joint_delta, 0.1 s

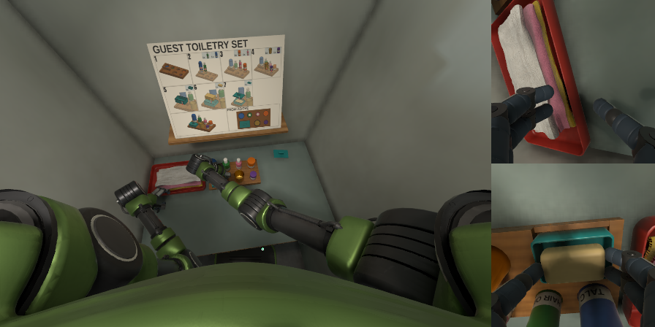R joints -50 33 48 -33 -104 -48, 484 150 861, 10 2 -99, -14 99 0, 65, tips 0 -41 145, 12 42 147, -12 42 147. L joints 43 -11 113 -7 -106 -61, 361 417 893, 51 -15 -85, -82 23 -53, 43, tips 0 31 146, 12 -29 146, -12 -30 147. Torso joints 722. Base. Head 0 60. Camera 99 3 1711, 50 0 -87, 0 -100 0

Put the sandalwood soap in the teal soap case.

R500501497500502501485t500502500i500498500m500498500 L500500500500500500501t500500500i500500500m500499500 B500500500 E501500
